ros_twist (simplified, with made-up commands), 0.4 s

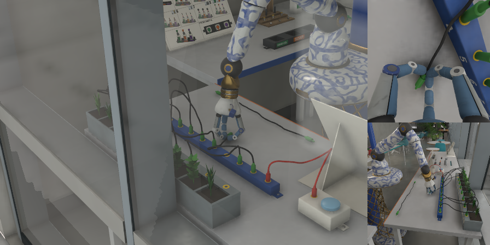R 537 -17 5, 22 12 -97, 48 -87 0, 3, tips 0 -14 132, 2 2 132, -9 6 131. Base. Camera 1644 1354 1013, -50 -73 -47, -81 59 -5

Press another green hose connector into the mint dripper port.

twist: {linear: {x: -0.001, y: 0.000, z: 0.032}, angular: {x: 0.00, y: 0.00, z: 0.00}}
gripper: {position: 0.000}
thumb: {thumb_x: 0.000, thumb_y: 0.000, thumb_z: 0.000}
index: {index_x: 0.000, index_y: 0.000, index_z: 0.000}
middle: {middle_x: 0.000, middle_y: 0.000, middle_z: 0.000}
cmd_vel: {linear: {x: 0.000, y: 0.000}, angular: {z: 0.000}}
